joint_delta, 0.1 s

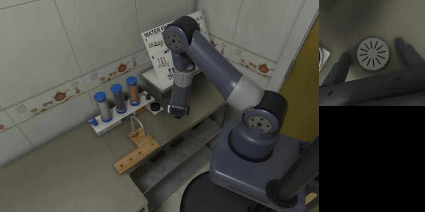R joints 8 65 110 -113 37 -7, 428 -174 798, 24 -59 -77, -93 -37 0, 81. Torso joints 571. Base. Camera 141 544 1614, 35 -62 -71, -89 -46 -3

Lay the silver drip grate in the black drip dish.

R501499500501500498469
